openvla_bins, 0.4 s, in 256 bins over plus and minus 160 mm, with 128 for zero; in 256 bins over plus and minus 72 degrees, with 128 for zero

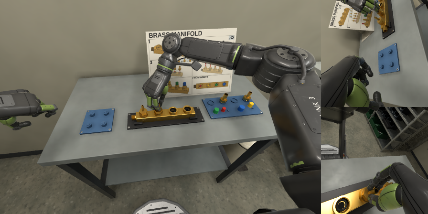R -8 -4 526, 1 67 74, -64 57 -51, 3, tips 13 37 124, 24 54 125, 6 56 125, -9 41 57, -21 41 52. L -368 40 405, -23 41 88, -80 44 -41, 22, tips 17 -21 106, 17 -73 107, 6 -43 74, -10 -40 66, -21 -39 60. Base. Head -7 47. Camera 1347, 0 -68 -74

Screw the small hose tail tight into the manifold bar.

128 128 128 128 183 187 0 128 128 128 128 128 128 128 128 128 127 129 128 128 128 128 128 128 128 128 128 128 58 128 128 128 128 128 128 128 128 128 128 128 128 128 128 128 128 128 128 128 128
